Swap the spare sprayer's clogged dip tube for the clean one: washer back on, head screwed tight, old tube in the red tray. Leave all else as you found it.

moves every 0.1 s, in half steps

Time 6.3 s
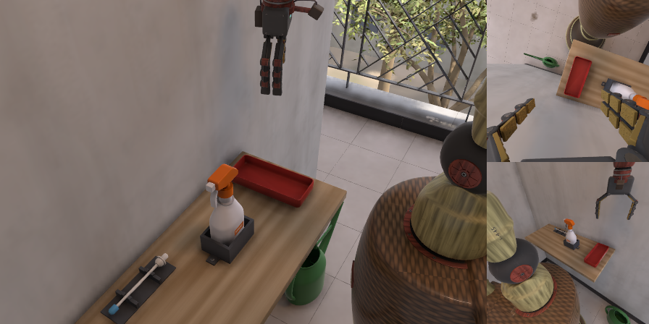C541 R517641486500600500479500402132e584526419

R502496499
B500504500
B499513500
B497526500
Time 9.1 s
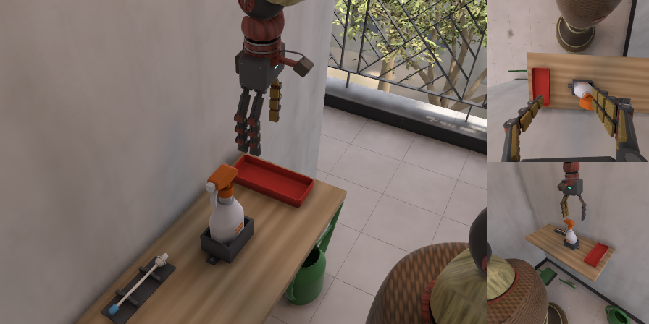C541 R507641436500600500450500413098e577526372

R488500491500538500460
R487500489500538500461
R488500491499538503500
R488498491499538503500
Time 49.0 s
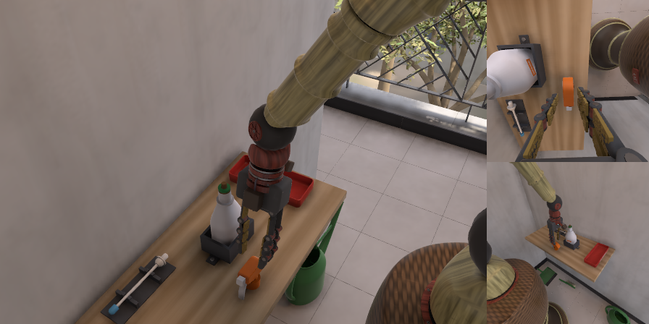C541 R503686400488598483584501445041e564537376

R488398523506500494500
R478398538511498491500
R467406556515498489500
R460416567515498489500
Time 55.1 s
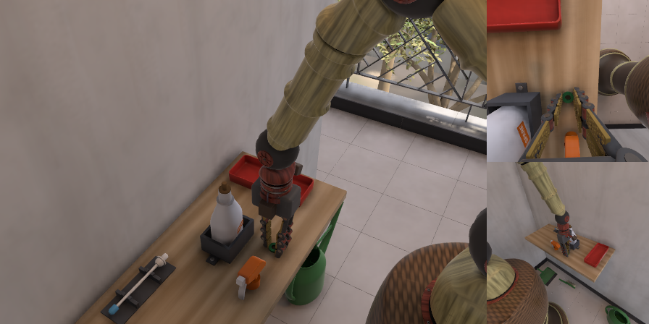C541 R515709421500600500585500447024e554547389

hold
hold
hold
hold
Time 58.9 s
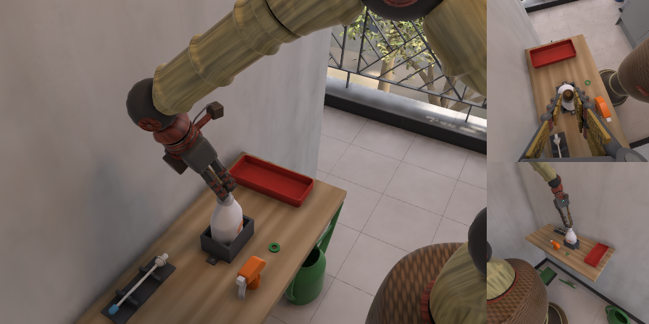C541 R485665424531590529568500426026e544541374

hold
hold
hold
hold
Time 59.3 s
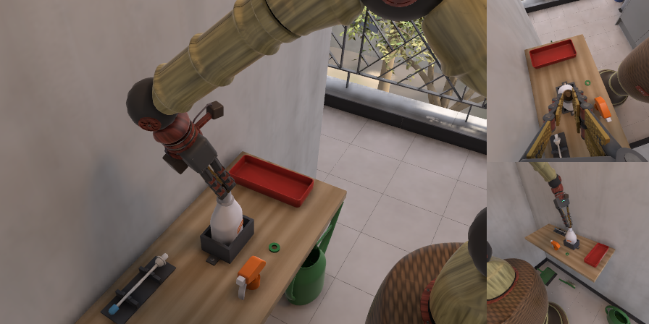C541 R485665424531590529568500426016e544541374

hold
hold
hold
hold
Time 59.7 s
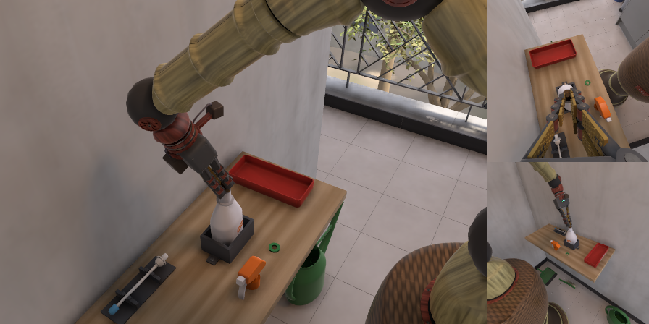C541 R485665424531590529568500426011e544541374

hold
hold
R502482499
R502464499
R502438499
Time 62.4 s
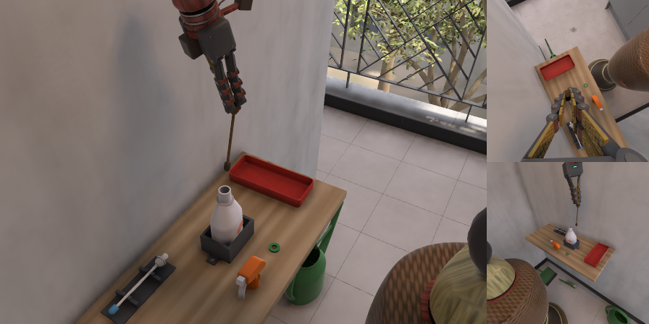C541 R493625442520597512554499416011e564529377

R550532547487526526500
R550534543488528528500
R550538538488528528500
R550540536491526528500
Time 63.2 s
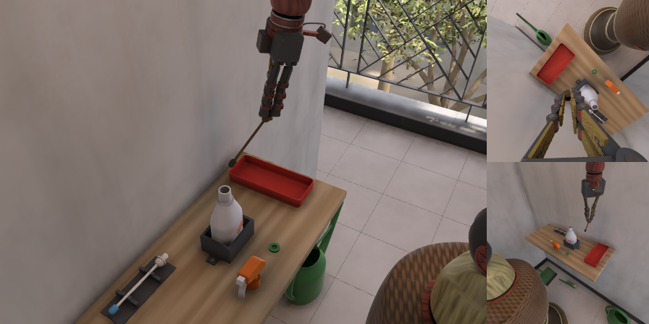C541 R513642458481598496518500402011e578529381

R546550513496526530500
R541552511499526531500
R538554506501528530500
R536556502501528530500
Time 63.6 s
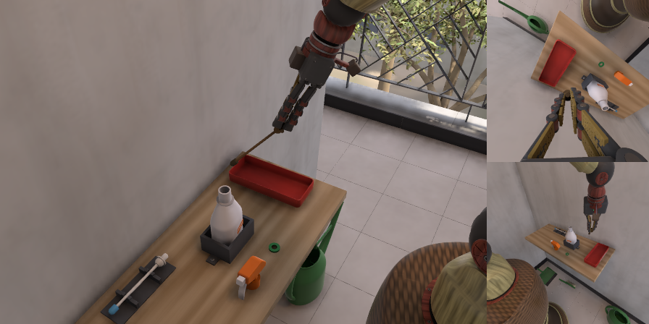C541 R521653461460592500499500400011e584530382

R532558500504526530500
R529560497505526529500
R525562495505528529500
R521562492508528530500
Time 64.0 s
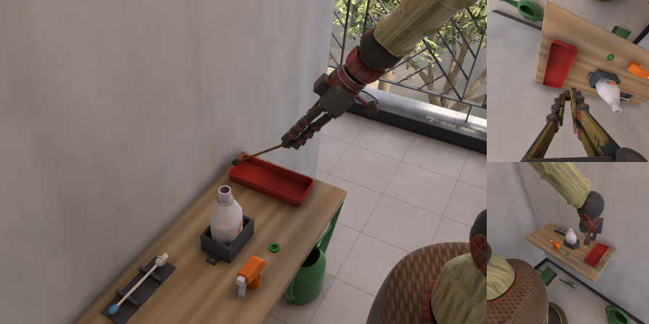C541 R527665461445583509482500402011e588536382

R517562493508526530500
R512564493510526529500
R507564496511528528500
R502566496513526527500
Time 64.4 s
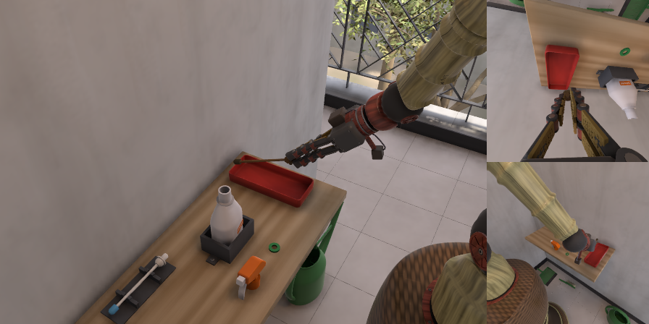C541 R530680461432568528462499408011e590548382

R501562506513522523500
R499556514511518519500
R499540522507512512500
R499526519
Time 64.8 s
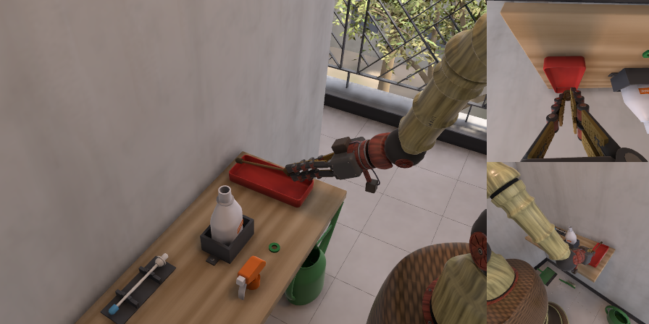C541 R530692463428556541450499413011e590562385

R500508512503502501500
hold
hold
hold
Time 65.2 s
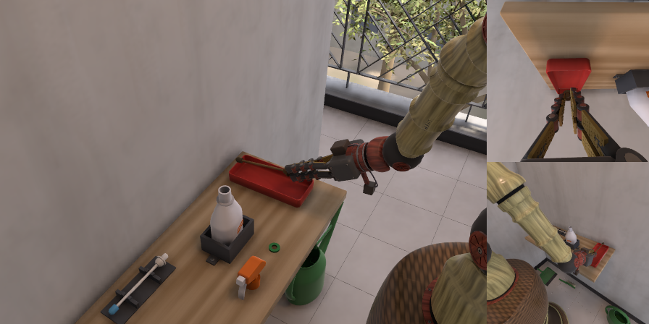C541 R530694465428556542449500414011e590563387

hold
hold
R503504494501502502500e496502509
R507512489501504502500
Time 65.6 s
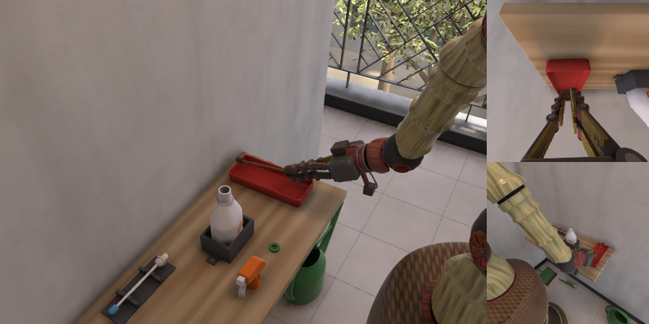C541 R530695464429555543448500414011e589563387

R509524488501504502500
R508530491
R505526493
R502518496
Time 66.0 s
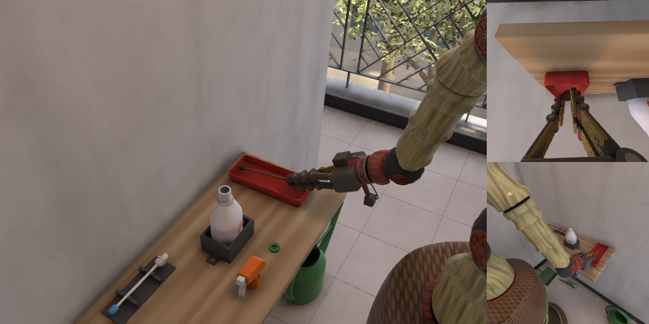C541 R532701463429555544447500415011e589567389

hold
R501500497
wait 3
R502496499500500500513
hold
hold
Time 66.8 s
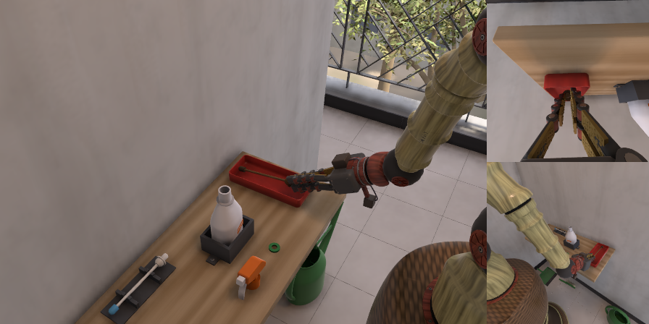C541 R532701463429555544447500415011e589568390

hold
hold
hold
hold
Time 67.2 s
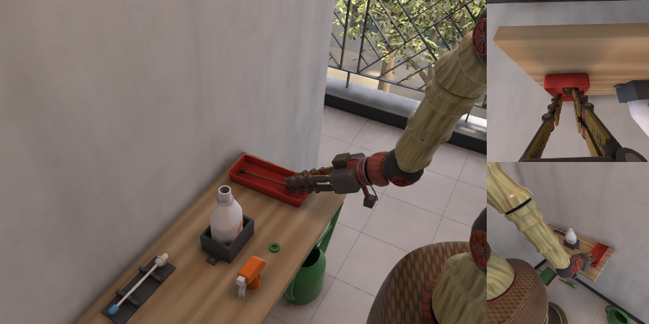C541 R532701463429555544447500415024e589568390

hold
R501494497
R504478495
R506458494500500500512
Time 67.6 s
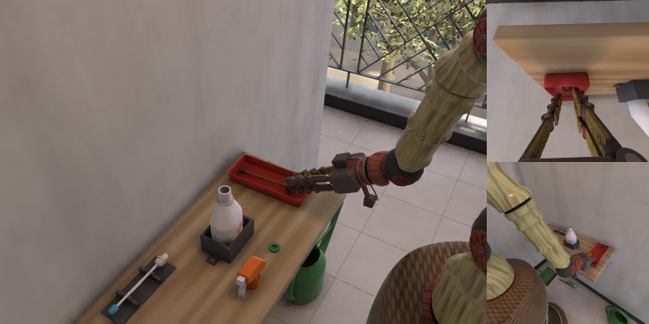C541 R532700463429555544447500415024e589567389

R511428491
R513406490500496500500
R510388485501488497500
R502386480500478496500
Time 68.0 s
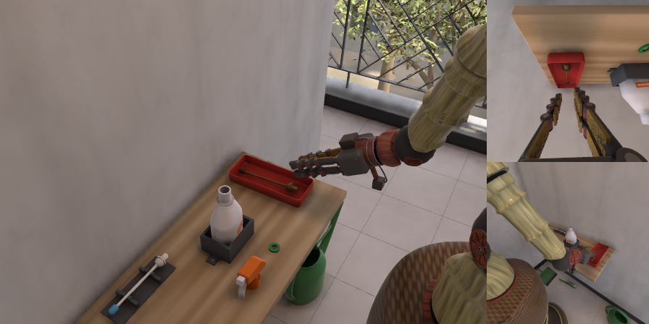C541 R534683461428555542450500414030e592555379

R481398472500470496500
R461418465499462494500
R444442458499458494500
R434458457499458491500
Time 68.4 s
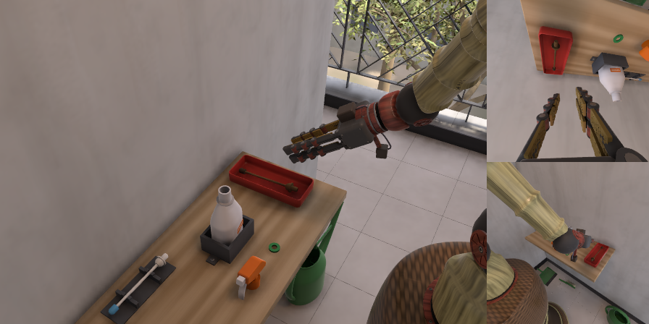C541 R527666455423559525471502404036e592544373

R427470454499458491500
R425472453502458492500
R425474451502458492500
R423474450504458491500
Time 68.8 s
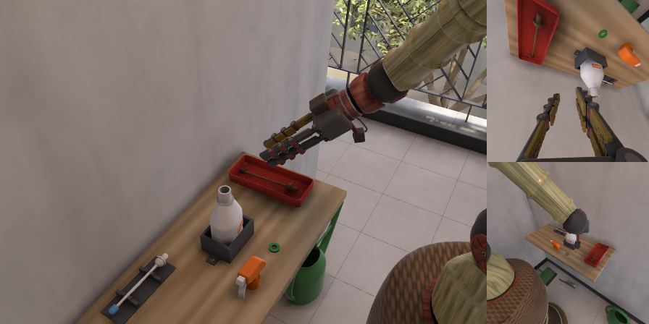C541 R512661446423564503499504400036e589541375

R420472449503458489500
R417474448505460488500
R415472448506460490500
R414472446507460489500
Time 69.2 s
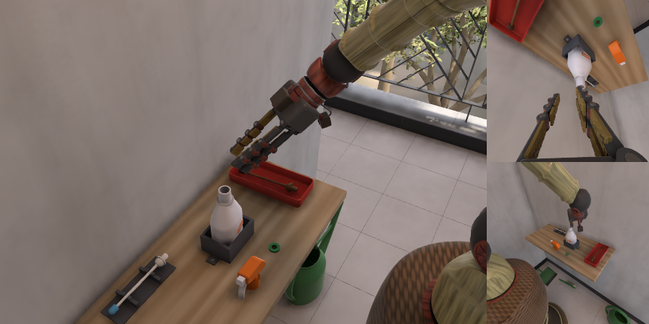C541 R495657436431570485527506404036e583539378

R411470445509462488500
R407470443511462487500
R404468442511464487500
R404470442514466488500
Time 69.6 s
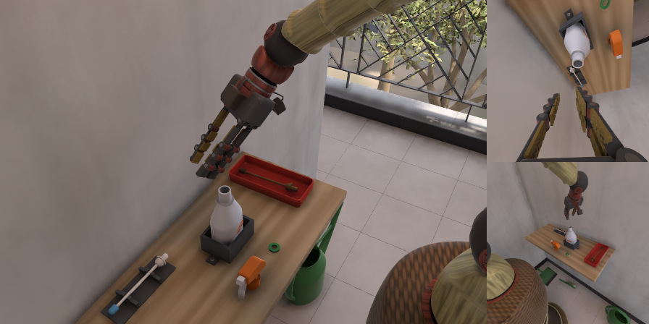C541 R476651425444578473552509415036e573538379

R408480444514468488500
R416498447515472489500
R435534459513474490500
R457566474516478491500
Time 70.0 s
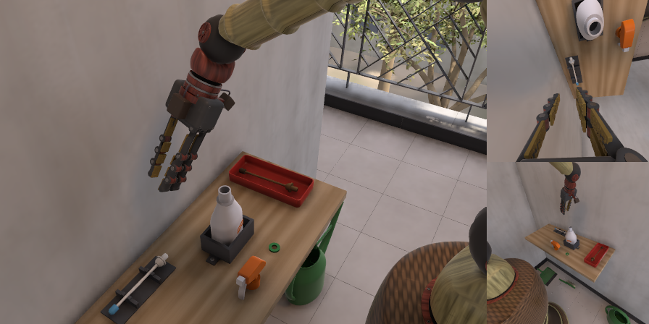C541 R459652415458586471570511429036e562539381

R481596488517478490500
R495608496518480492500
R503614501517484493500
R503610501515488494500
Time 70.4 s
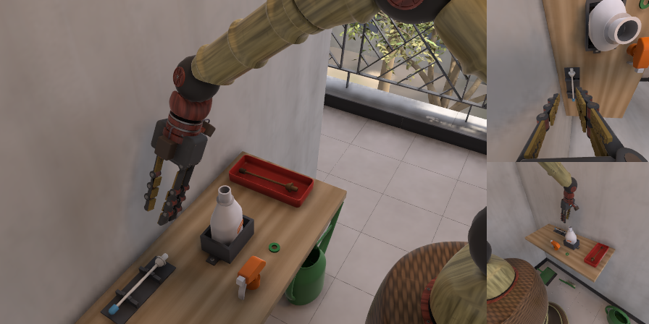C541 R456673413468592476580513441036e550547384

R503596501511492496500
R504578500
R504554500
R504536500503500501500
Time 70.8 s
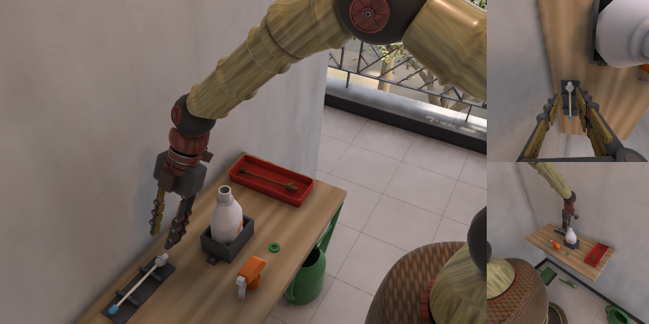C541 R456691413471593479583514445036e543555387

R502516499
Re478498510
hold
hold
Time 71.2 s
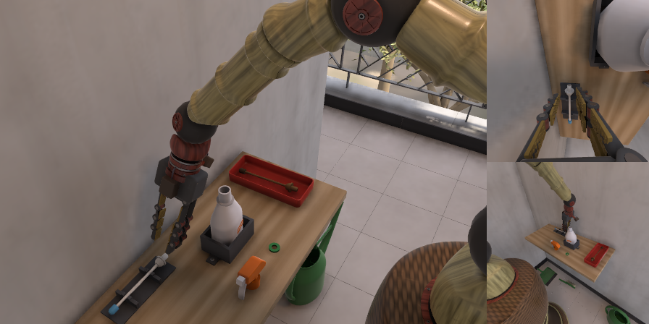C541 R456693413470594481583515445036e542555388

hold
R501512497499502498500
R500528496
R496544493499502498500
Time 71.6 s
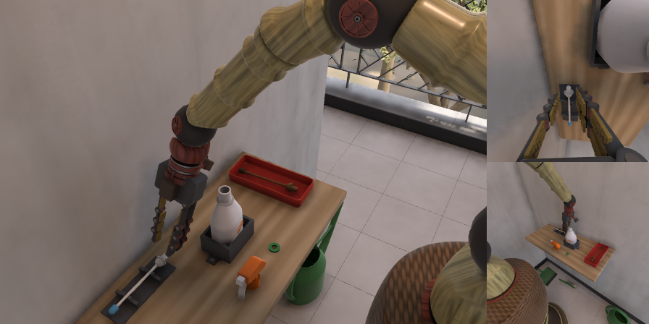C541 R456696413471594480582514445036e540557389

R492548493
R492542491
R493526492
R498510497
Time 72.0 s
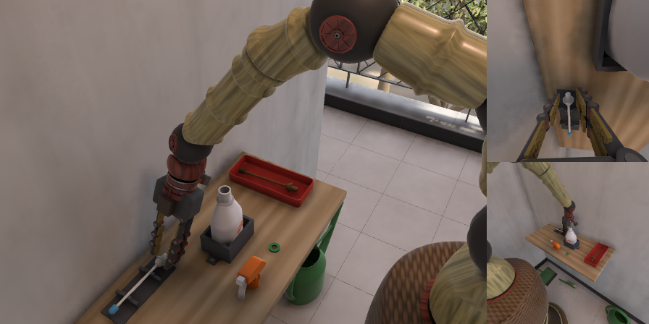C541 R454705412472594480582513444036e536562390

hold
hold
R502496499500502500485
hold
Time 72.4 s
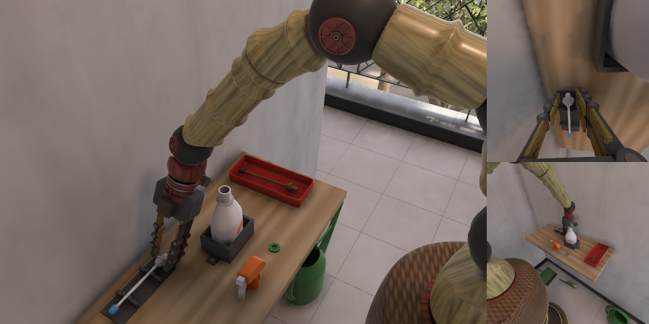C541 R454705412471594480582513444036e536562390

hold
hold
hold
hold
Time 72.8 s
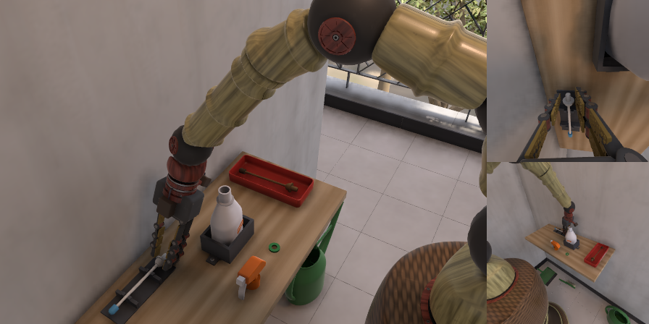C541 R454705412471594480582513444029e536562390

hold
hold
hold
hold
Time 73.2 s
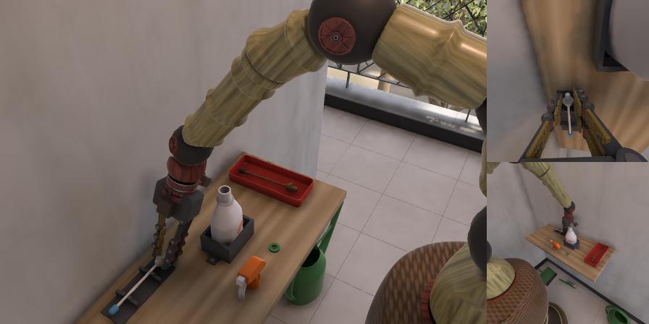C541 R454705412471594480582513444024e536562390

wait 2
R503478498
R505456501
R516426512503500498500
R528410521508500493500
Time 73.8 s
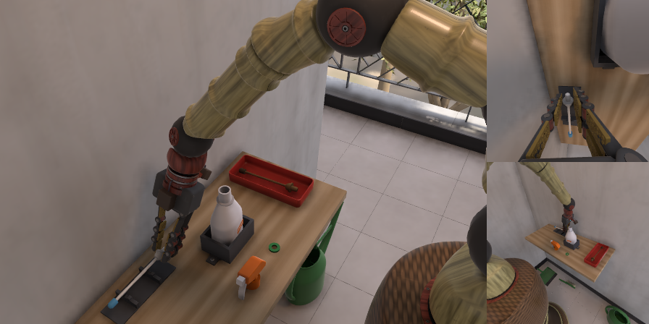C541 R455698413472594481582513444024e539558388

R538398526515500487500
R542398529525500479500
R541404527531500473500
R537414525532500472500
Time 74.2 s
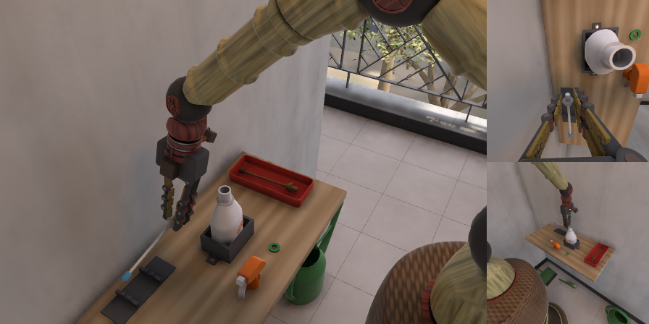C541 R463679418483598495583512446024e548545382

R533420520535500473500
R531422517535500473500
R530422515535500473500
R529426514535500473500
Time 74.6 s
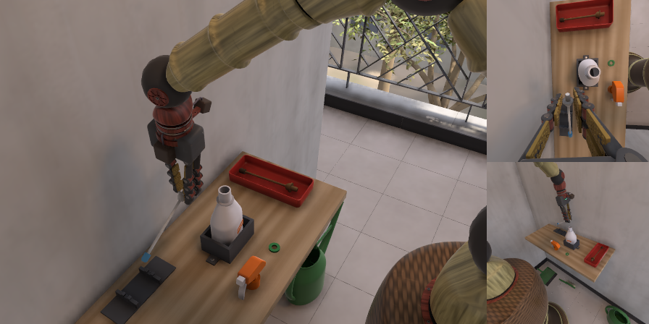C541 R469663422500598518585509449024e551539374

R524428509536500475500
R522430506536500475500
R520434502534500476500
R522438501534498476500
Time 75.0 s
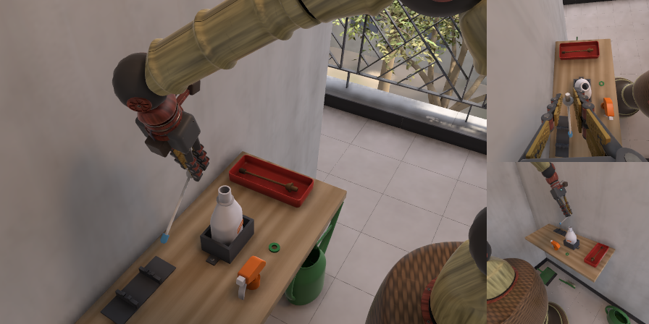C541 R473650423516590541587507451024e551537368

R518442499536498475500
R517444497537498476500
R515450494537498476500
R517454493537498476500
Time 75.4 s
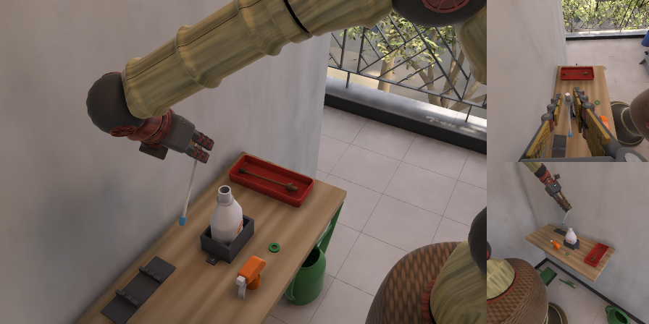C541 R476639423528573562589504454024e548538364

R517458490537498476500
R517462490535496477500
R517466490534496478500
R519470493535498480500
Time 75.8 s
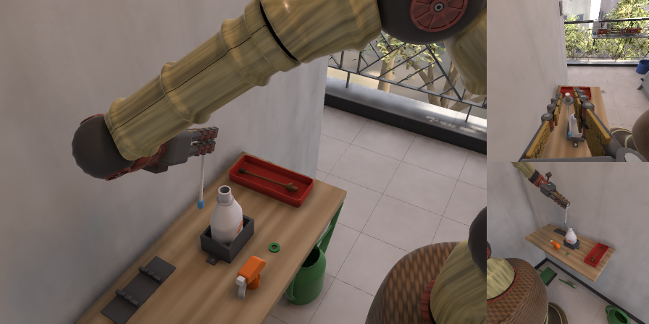C541 R479632421536551578590501457024e544540359

R526474501529498483500
R534478511523498487500
R535480517514498492500
R529482518507500496500
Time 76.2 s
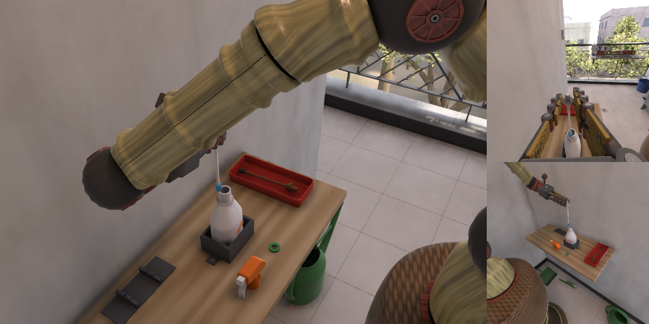C541 R484628422538534586591500459024e544541358

R519490512
hold
hold
hold
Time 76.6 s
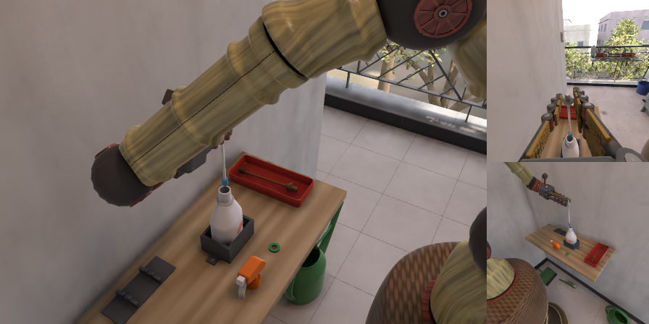C541 R486627423539533586591500459024e544541358

hold
hold
hold
hold
R502498503
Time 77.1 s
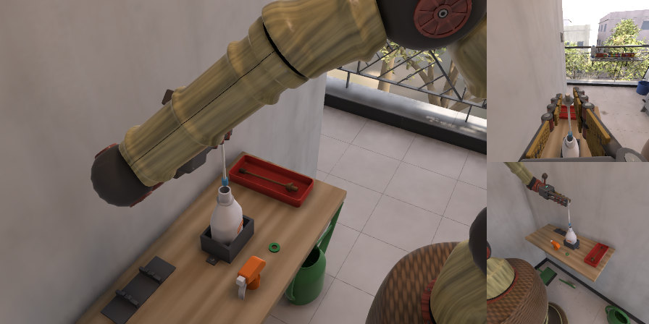C541 R486627423539533586591500459024e544541358

R503498505
hold
hold
hold
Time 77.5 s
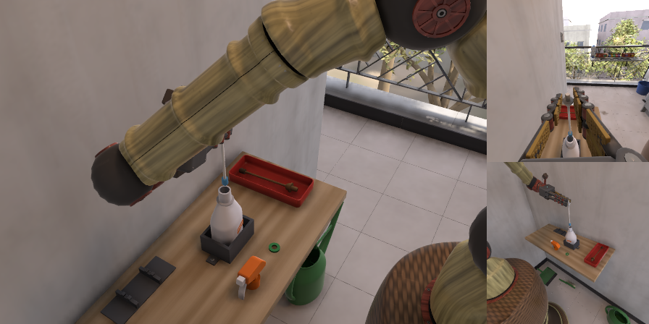C541 R486627424539533586591500459024e544541359

R502508503
R502522503
R502542503
R501556502
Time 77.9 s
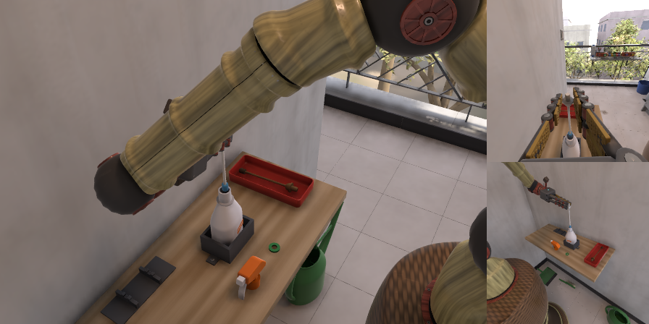C541 R486633424539533586591500459024e542543359

R503574501500498500500
R503582501
R504590500
R503586501
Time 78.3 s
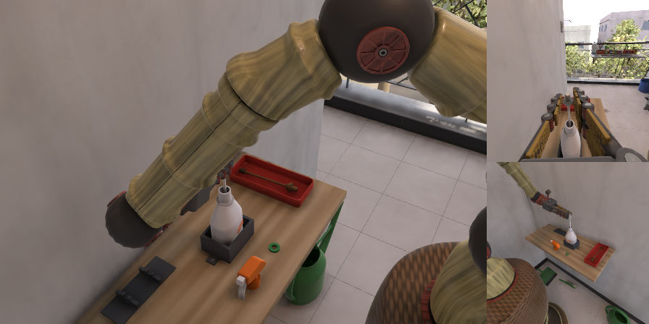C541 R486650424539533586591500459024e534550359

R504576500
R504562500
R505544501
R504528502
